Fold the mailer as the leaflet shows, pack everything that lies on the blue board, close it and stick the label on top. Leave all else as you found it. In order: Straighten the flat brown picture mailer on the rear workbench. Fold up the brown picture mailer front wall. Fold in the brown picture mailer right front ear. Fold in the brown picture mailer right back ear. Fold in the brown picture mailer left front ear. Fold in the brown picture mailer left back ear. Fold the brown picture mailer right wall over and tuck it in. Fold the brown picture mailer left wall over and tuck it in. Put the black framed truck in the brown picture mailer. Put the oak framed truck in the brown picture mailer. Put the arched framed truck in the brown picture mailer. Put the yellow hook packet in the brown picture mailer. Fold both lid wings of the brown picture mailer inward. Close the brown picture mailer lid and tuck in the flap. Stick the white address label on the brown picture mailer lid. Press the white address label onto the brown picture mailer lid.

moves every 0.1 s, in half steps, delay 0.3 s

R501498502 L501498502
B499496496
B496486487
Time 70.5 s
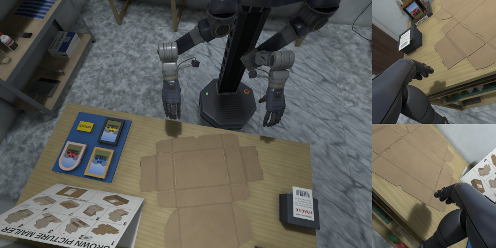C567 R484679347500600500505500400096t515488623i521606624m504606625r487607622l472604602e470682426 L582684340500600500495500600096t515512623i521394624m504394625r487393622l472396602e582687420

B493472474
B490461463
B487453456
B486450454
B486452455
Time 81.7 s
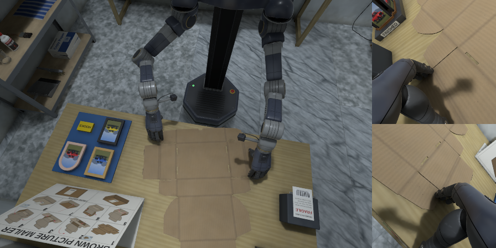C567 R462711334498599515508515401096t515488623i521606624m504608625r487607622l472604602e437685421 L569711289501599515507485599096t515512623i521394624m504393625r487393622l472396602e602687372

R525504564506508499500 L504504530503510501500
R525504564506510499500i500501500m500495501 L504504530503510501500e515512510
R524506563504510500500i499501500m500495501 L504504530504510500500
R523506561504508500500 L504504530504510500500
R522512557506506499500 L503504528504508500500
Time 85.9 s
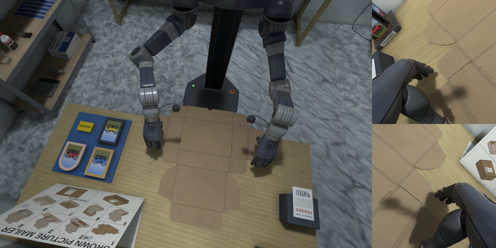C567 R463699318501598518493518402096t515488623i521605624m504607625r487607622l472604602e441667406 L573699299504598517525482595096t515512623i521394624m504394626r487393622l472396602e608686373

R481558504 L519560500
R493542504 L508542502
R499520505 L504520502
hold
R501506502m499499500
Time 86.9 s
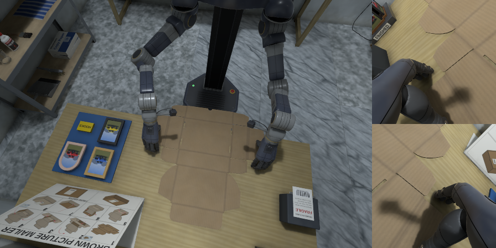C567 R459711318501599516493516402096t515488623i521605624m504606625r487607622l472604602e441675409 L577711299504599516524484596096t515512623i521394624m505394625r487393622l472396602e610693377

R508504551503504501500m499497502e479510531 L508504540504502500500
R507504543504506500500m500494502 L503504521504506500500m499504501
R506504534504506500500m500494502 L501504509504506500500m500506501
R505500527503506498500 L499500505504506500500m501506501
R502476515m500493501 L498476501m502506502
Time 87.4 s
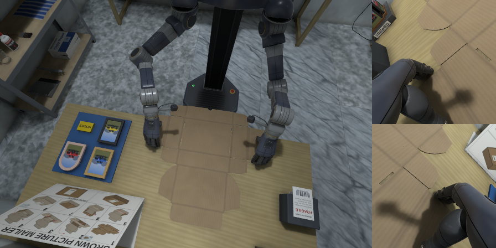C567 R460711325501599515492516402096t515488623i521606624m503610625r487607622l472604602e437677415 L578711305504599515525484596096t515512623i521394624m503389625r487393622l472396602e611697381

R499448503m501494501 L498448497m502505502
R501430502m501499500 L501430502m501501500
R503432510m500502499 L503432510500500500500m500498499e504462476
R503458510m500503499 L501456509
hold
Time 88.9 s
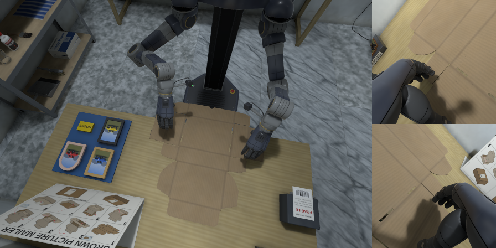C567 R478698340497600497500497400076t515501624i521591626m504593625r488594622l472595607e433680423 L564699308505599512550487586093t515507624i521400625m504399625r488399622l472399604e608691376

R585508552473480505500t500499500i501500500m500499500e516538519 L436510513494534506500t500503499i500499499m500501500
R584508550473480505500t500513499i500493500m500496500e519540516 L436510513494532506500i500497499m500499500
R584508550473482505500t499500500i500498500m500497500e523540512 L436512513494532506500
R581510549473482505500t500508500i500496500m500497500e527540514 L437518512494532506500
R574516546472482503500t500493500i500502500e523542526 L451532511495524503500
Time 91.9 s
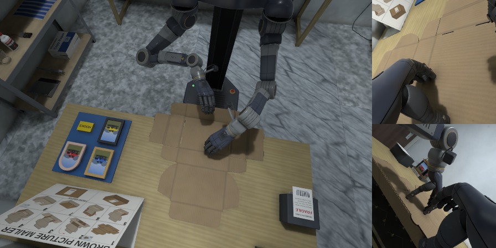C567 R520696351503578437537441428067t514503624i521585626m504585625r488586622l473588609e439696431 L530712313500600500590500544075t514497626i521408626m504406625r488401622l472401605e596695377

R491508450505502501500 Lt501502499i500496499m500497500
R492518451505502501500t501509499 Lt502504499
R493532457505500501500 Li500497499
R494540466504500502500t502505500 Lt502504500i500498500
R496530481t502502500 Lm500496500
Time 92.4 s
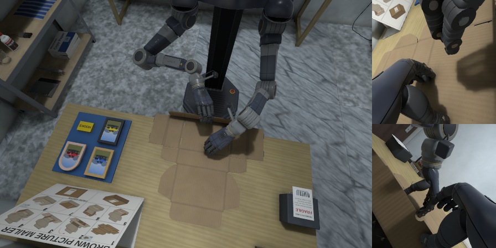C567 R518695338501581442537446425059t513511625i521585626m504585625r488586622l473588609e438687421 L529712313500600500590500544077t513498625i521406626m504406625r488401622l472401605e596695377

R500512496t503498501 Lt502505499i500499500
R504482519497500499500t503496501 Lt502505499
R508458540493498497500t503494501e490494511
R511450557491498496500t502495500e488496514 Lm500497501
R511452561492500498500t500497500e492498510
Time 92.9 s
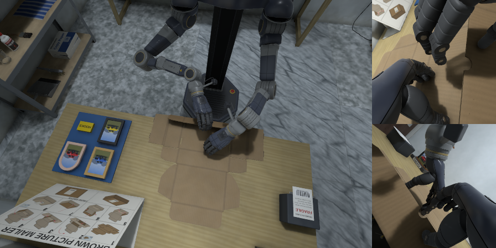C567 R517700334500583444537448423054t514516624i521585626m504585625r488586622l473588609e439687419 L529713313500600500590500544080t513499625i521403626m504405625r488401622l472401605e595695377

R510444548495500499500t499497500e496484493
R509436530e496466477 Lt501503500
R505458516t499499500e499474482 Li500499500
hold
hold
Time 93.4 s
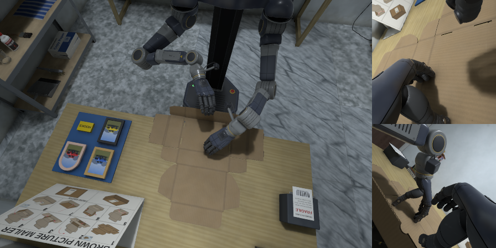C567 R520685347503579439537442427061t516509625i521585626m504585625r488586622l473588609e437685421 L529713313500600499590501544083t514501625i521403625m504404625r488401622l472401605e596696377

R502500499
R498500501502500499500t499499500r500499500l500499500
R478502513512504493500t500505500i500498500m500498500
R457504526524506486500t499501500i500499500m500499500
R449504531529508483500t500506500i500497500m500498500
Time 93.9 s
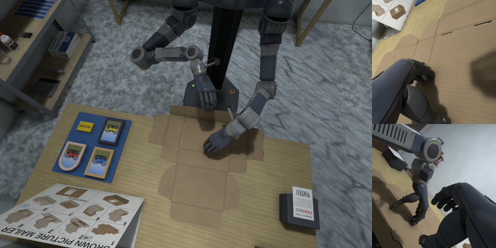C567 R520681348503579439537442427062t516508625i521585626m504585625r488586622l473588609e437682418 L529713313500600499590501544083t514501625i521402625m504405625r488401622l472401605e596695377

R447506532529508483500t500499500i500500499m500501500e469488549
R448506529529508483500i500501500e471488552
R448506529529508483500m500501500e475492552 L504508502
R449508531529508483500e478494553 L504472502
R447508532529508483500 L504428502
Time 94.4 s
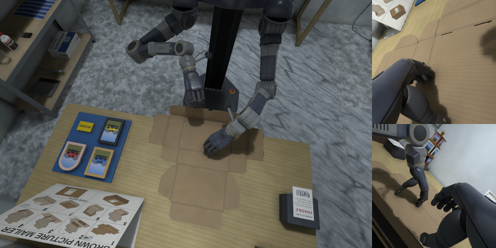C567 R508683356511590458525456413057t515511625i521583625m504584625r488585622l473587609e430680428 L529713313500600499590501544083t514501625i521402625m504404625r488401622l472401605e596696377

R447506532531508481500 L502398503t500502500
R448506534531508481500 L498400513
R450508533529508483500 L488424538500492500500
R452514533527508484500 L476454566500484500500e494500501
R461536535524506486500 L471490580500480500500
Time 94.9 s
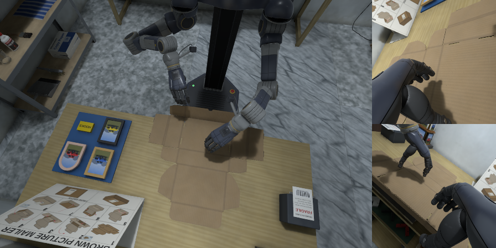C567 R493685365525595483512480403060t515510625i521585626m504585625r488585622l473587609e425679443 L530697314500600500590500544088t515505625i521402625m504402625r488401622l472401605e595689373

R471562534517504490500e515538556 L470522579500480500500
R487582522509502495500e525550553 L481560554501488502500
R499586510 L492586526501494502500
R504556502 L500588507
R503518501 L501576502
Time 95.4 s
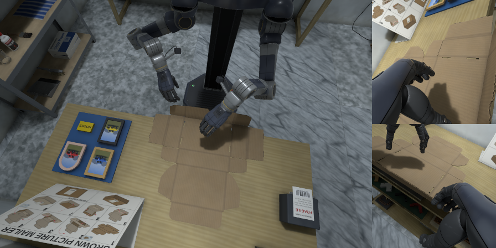C567 R482696374538593501504499400060t515510625i521585626m504585625r488585622l473587609e426685457 L522693331500600499582500557089t515505625i521402625m504402625r488401622l472401605e593692375

L503556501
L503540501
L503520501
hold
hold
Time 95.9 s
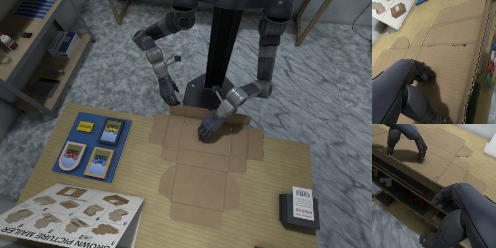C567 R483706375538593501504500400060t515510625i521585626m504585625r488585622l473587609e430693464 L522713332499600499581501558089t515506625i521402625m504402625r488401622l472401605e595705385

Lt501499500m500499501
Lt501499499m500498501
Lt501498499
R502500499
Lm500498501
R502500499 Lm500498501
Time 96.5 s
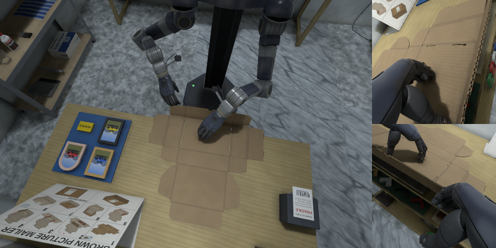C567 R483706375537593501504500400060t515510625i521585626m504585625r488585622l473587609e430693463 L522713332499600499581502559089t515506624i521402625m504402625r488401622l472401605e595705385

Lt501497501
hold
R501498495 Lm499498501
R496498470 Lm499497501
R492500444
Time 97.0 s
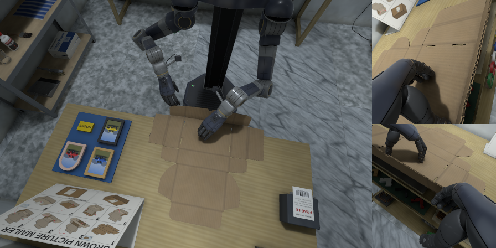C567 R483706374537593501504500400060t515510625i521585626m504585625r488585622l473587609e430693463 L522713333498600499581502558089t515506623i521402625m504402625r488401622l472401605e596705386

R497500432500504500500 Lt501497501
R506500431500510500500e493482439 Lt501496501
R522500440500518500500
R540500450500524500500r500499500l500499500
R554500465500526500500t500504500i500499500m500498500 Lt501496502
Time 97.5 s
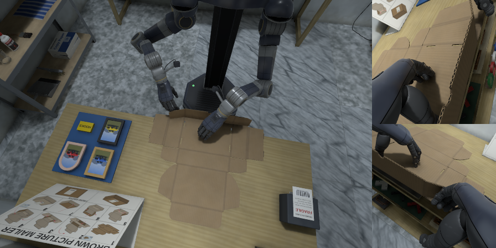C567 R482705364538593501503500400060t515510625i521585626m504584625r488585622l473587609e429691454 L522713333498600499581502558089t515506624i521402625m504402625r488401622l472401605e596705386

R557500478498524501500t500510499i500497499m500496499r500496500l500497500 Lm499496501
R541500487498514501500t501516498i500494499m500494499r500497500 Lt501495501
R524502493498504501500t501515497i501492499m500494499r500495500l500496500
R514502496496500500500t501514498i501491500m500493500
R511500496t499494501i501501501m500498501r500496500l500497500
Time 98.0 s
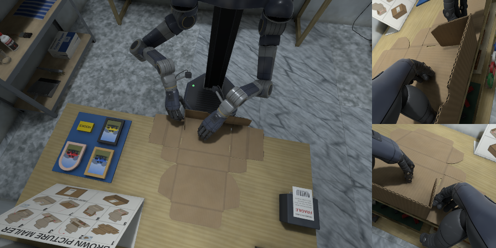C567 R492705352537593493482500402054t515513625i520582625m504583625r488584622l473585609e431689438 L522713333499600499581502558088t515505625i521402625m504402625r488401622l472401605e595705385

R509500495498498501500i500502501m500499501r500497500l500497500
R509500495497498502500t499492502i500502501m500498501r500496500e499496494
R509502495t500504500i500496500m500499500r500492500l500492500e498498497
R509500495497500499500t500509499i500495499m500499499 Lm499496500
R508500498497498499500i500495499m500499499
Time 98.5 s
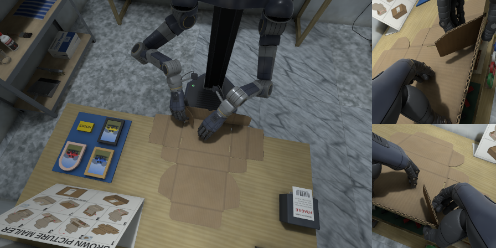C567 R496706350536593490481497402040t515520624i521576625m504576625r488577622l473579609e433690434 L522713333498600499581502558088t515505625i521402625m504402626r488401622l472401605e596705385

R508500498496498500500t500506499i500496499r500498500l500497500
R507500496t501506499i500496500m500498500
R508500498497500502500t502507499i500496500r500499500 Lt502496500m500496500
R508500498496498500500t503509499i500496500m500498500r500499500l500499500
R508500498t503510498i500495499m500497500r500498500l500498500
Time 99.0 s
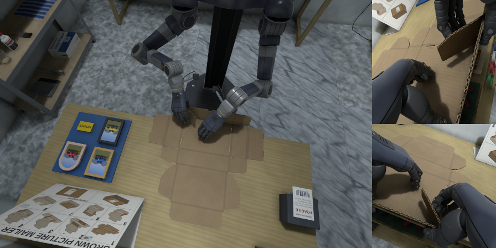C567 R498706349536592487482494402032t514526624i521571625m504574625r488570622l473572609e433690434 L522713333499600499581502558088t515505625i521402625m504402625r488401622l472401605e595705385

R505500497t502510498i500494499m500496500r500497500l500497500
R506500499498498501500t502510497i500493498r500497500 Lm499496501
R506498499t502511497i500493498m500497499r500497500l500498500
R506498499t503511497i500494499m500497499l500498500 Lt501496501
Rt503511497i500495499m500497499r500498500
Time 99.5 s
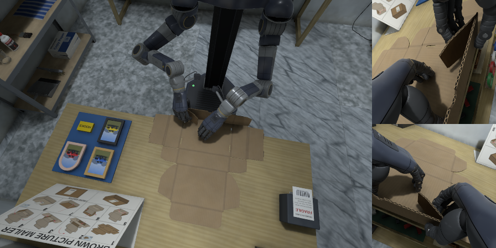C567 R499706348536592486483491402022t515531623i520567625m504570625r488567622l473569609e434691434 L522713333499600499581502558089t515505624i521402625m504401625r488401622l472401605e595705385

R504498500500498500500t503511497i500495499m500497500l500498500
R504498500t503510497i500495499m500497500r500498500l500498500 Lt501496502
Rt503509497i500495499m500497500r500498500l500497500
Ri500495499m500497500r500498500
R501498497t503509497i500494498r500498500l500498500
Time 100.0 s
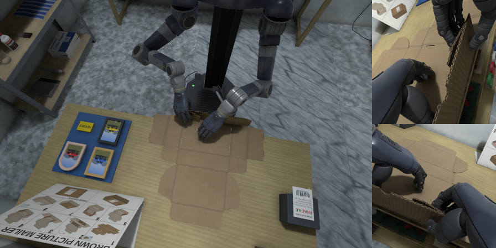C567 R500706349536592486485491402008t515539621i520560623m504565624r488564622l472566610e434691433 L522713333499600499581502558089t515505624i521402625m504401625r488401622l472401605e595705385

R497498495t503510497m500498500r500498500l500498500
R495500496r500498500 Lt502497500
R495500496498502501500t502509498i500495499
R492500495t501505499i500497500r500499500l500499500 Lt501498500
R492500495500502500500t500502500i500498500m500501501 Lt501498500m500498501
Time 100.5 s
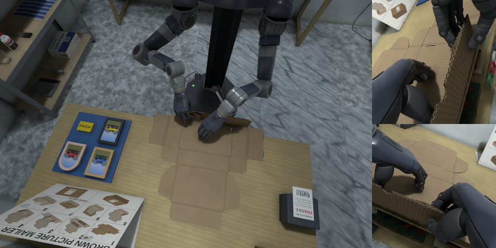C567 R500706348536592486485491402005t516540622i521559624m504561624r488561622l472562610e434691434 L522713333499600499581502559088t515504625i521402625m504401625r488401622l472401605e595705385

R491500496t500501499i500500499m500501500 Lt501499500
R491500496500502500500m500499500
R488498496500504500500t499501499i500502500m500501500r500502500l500502500 Lt501499500m501498500
R486496499t498503499i499500500m500500499r500501500l500501500
R484496500t499502499i500501500m500502500r500503500l500503500 Lm500499500
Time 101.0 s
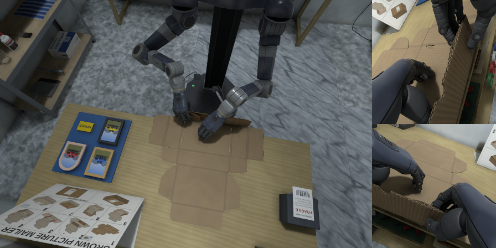C567 R499706348536592485484490402007t517538623i521559624m504561624r488559622l472561609e434691434 L522713332499600499581502559088t515504625i521402625m504400625r488401622l472401605e595705385

R487494501501504502500t499501499i500503500m500504500r500504500l500504500
R487492501t498488500i501513500m500511501r500513500l500510500
R488490503500502500500t498492500i500508501m500504501r500507500l500507500 Lt501499500
R485482507500502500500t498483500i500515500m500510501r500510500l501512500e489490509
R486474508t498489500i500505501m500504501r500504500l500506500e487482505
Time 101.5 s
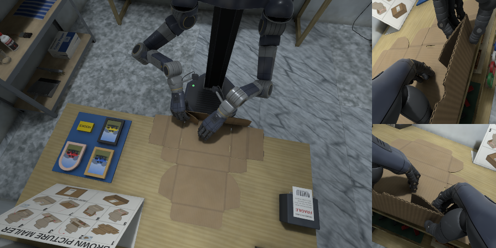C567 R496705347535592484481491402016t517533623i521564624m504564624r488563622l472565610e433691435 L522713332499600499581501559089t515505624i521402625m504401625r488401622l472401605e595705385

R485466509t499484500i500508501m500510501r500509500l500510500e486480504 Lm501499501
R485460509500500500500t500496500i500502500m500505500r500505500l500504499e487478501
R490442506t501492501i500510500m500512500r500512500l500511499e486466488
R499432503t501494501m500510500r500511500l500510499e486458476 Lt500499501
R504454502m500508500 Lm500500501
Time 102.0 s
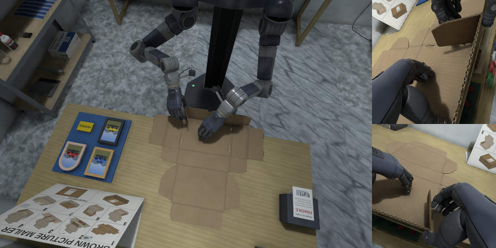C567 R492699349535592484480491403047t514514624i521578625m504575625r488575622l472578610e431687436 L522713332499600499581502559089t515505624i521402625m504401625r488401622l472401605e595705385

R503484501
hold
hold
R497500495498498501500
R483496471490490503500
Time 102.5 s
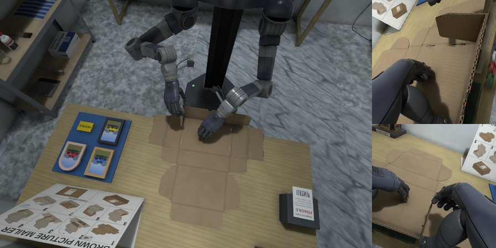C567 R491687350535592484480491403067t515505625i521588626m504588625r488589622l472591609e428680433 L522713332499600499581502559088t515505625i521402625m504401625r488401622l472401605e595705385

R470494446482482509500 Lm501500501
R463494434477476509500 Lt500499500
R464492433477474509500e502502496
R463492434477476509500e502498492
R463492434477476509500e507500484 Lt500499500
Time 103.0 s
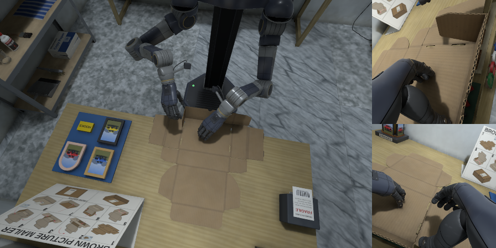C567 R487687343533592480487483402068t515505625i521588625m504588625r488589622l472591609e428681433 L522713332499600499581502559088t515505625i521402625m504401625r488401622l472401605e595705385

R463492434477476509500e510502478 L503514505496502498500
R463492434477476509500e513502471 L504514507488502500500
R463492434477476509500e518502464 L504514507485500502500t500499500
R464494433477476509500e524500458 L504514507483500503500
R464494433477476512500 L504514507480502502500t500499500
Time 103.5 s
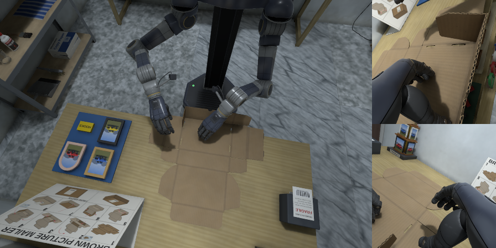C567 R476685324532589469513463408068t515505625i521588625m504588625r488589622l472591609e430681430 L522713332499600497581503559089t515505624i521402625m504401626r488401622l472401605e596705386

R462496432477476512500 L504514507480502502500
R462506432478476511500 L504514507483500503500m500500499
R465524437478478511500 L503514505483500503500
R476556456484484508500
R487582478490492503500 L503514501497502502500
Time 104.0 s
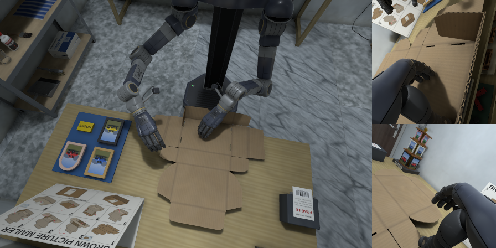C567 R466683305534585459537448423068t515505625i521588625m504588625r488589622l472591609e437680417 L522712333497598480581514557089t515505624i521402625m504401626r488401622l472401605e598710391

R499594494490498499500
R512588500487500494500e523548507 L504514500
R528556500491500493500 Lt500498501m501500501
R540518497495500496500
R548498495496500498500
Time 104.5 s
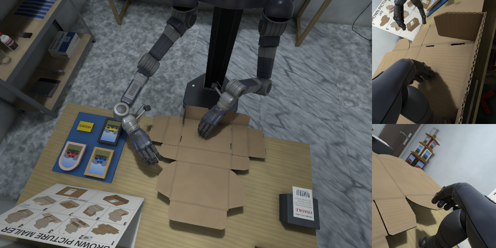C567 R461698295537579451548439437068t515505625i521588625m504588625r488589622l472591609e447682407 L522712333496596473581519556089t515505624i521402625m504401625r488401622l472401605e599712394

R545496494496500498500 Lm501501501
R532492495 L503516498509500499500
R515488498501500502500 L502516496515500498500t500499500
R511486498t502502500 L501516495518502499500
R509486499504500502500 L502516496520502498500
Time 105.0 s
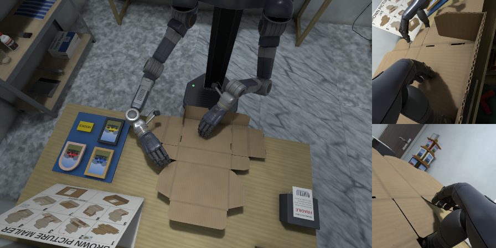C567 R471705293540574447545433441068t514504625i521588625m504588625r488589622l472591609e452690409 L522712334496596473581519556089t515505625i521402625m504401625r488401622l472401605e598712393

R509486499 L502516496520502498500
R506486499502502503500t502501500 L502516496518502499500t500497500
R503490501501502502500t502501500 L501516497518500499500
R505492501 L502516499518500499500
R523478496504500502500t501501500 L503516501511502498500t500496501
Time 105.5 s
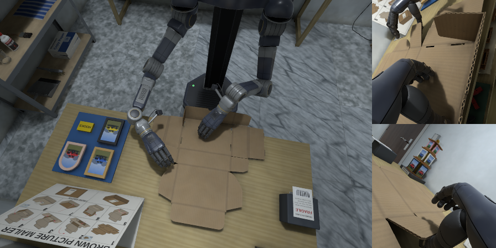C567 R473702293539576448546435439067t515505624i521588625m504588625r488589622l472591609e451689408 L522712333498599489581508558089t515506624i521402625m504402626r488401622l472401605e597708388

R546462491508500505500
R561462489509500507500e500472484 L502514503503500498500
R567476488509500507500t500501500e504472479
R571494486509500507500e513478476
R569510487509500507500e521484476 Lm500499500
